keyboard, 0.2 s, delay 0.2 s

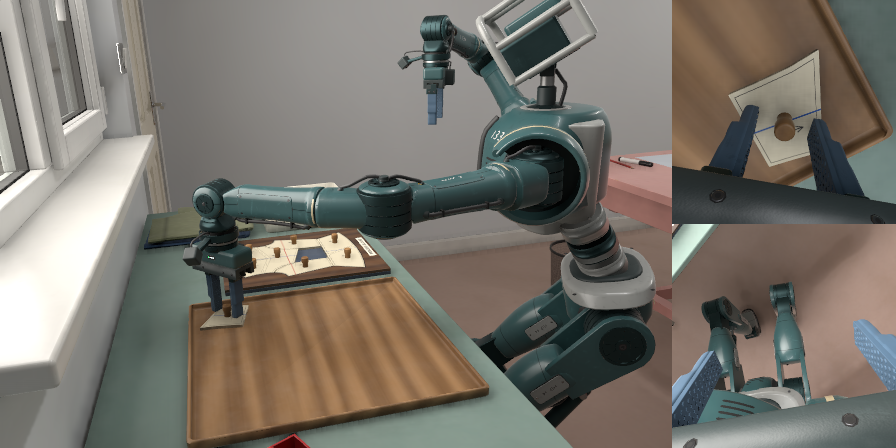R 241 201 1466, 0 100 0, 29 0 96, 110. L -223 466 970, -1 100 0, -82 -1 57, 42. Base. Camera 495, -1 31 95, 100 5 0

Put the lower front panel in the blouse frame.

L> x42
